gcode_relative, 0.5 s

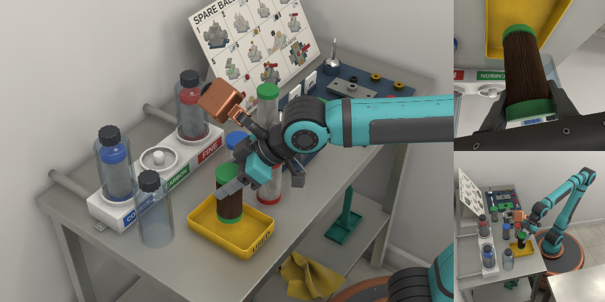R 375 323 989, 48 50 -72, -72 69 0, 54. Camera -322 812 1815, 61 -44 -66, -60 -80 -2

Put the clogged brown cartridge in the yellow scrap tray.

G91 G1 X-0.2 Y1.2 Z-28.7 A0.0 B0.0 C0.0 S48.4
